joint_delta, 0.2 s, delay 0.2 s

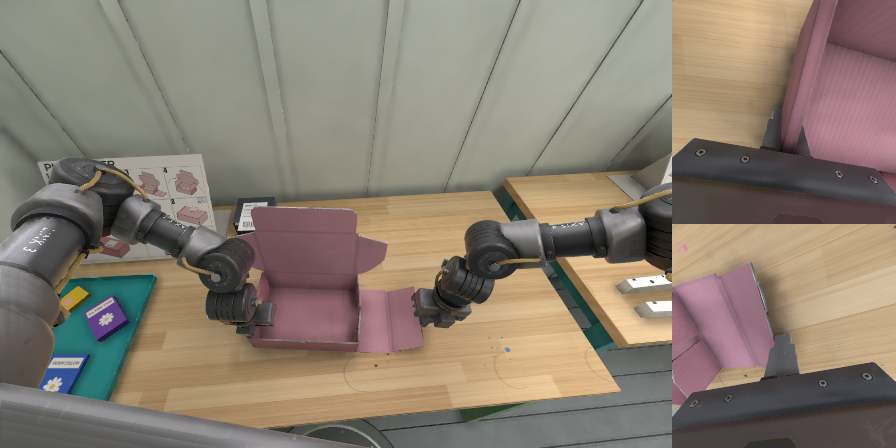R joints 82 27 -122 110 -49 -15 -19, 418 -164 41, -2 16 -99, 10 -98 -16, 0. L joints 75 32 -124 122 -59 -44 0, 372 240 17, 20 2 -98, 10 -99 0, 9. Torso joints 822. Base. Head 8 49. Camera 127 11 714, 64 9 -76, 14 -99 0

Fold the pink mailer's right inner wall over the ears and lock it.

R489544539531566517464500 L500499500498500502500491 B500500500
